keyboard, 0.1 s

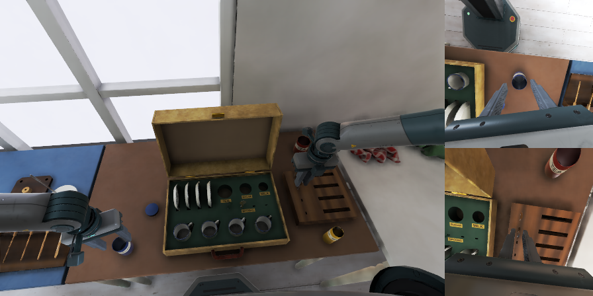R 296 709 377, 0 100 0, 100 0 9, 20. L -331 701 166, 0 100 0, -94 0 -34, 64. Base. Head -5 53. Camera 803, 0 80 60, 100 0 0

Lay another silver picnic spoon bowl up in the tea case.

R> f3 w1
